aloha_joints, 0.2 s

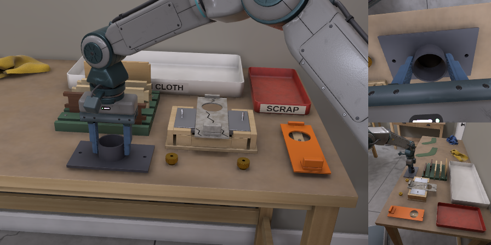R joints -19 49 26 75 -22 61 68, 578 347 30, 1 0 -100, 35 94 1, 58. Torso joints 434. Camera -187 422 496, 84 -26 -47, -28 -96 2
[-0.334, 0.849, 0.448, 1.301, -0.385, 1.065, 1.194, 0.52, 0.434]

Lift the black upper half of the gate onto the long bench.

[-0.334, 0.853, 0.447, 1.307, -0.388, 1.056, 1.187, 0.44, 0.434]
